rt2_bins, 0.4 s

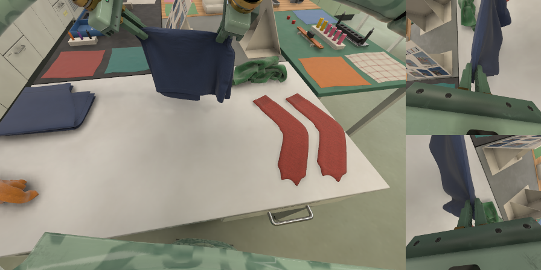R 629 0 1116, 52 29 -80, 84 -1 54, 7. L 633 216 1115, 44 -52 -74, -85 4 -53, 9. Base. Head 5 55. Camera 154 7 1323, 57 5 -82, 9 -100 0

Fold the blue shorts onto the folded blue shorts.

0 137 135 129 128 123 124 245 141 135 129 129 121 124 242 128 128 128 128 128
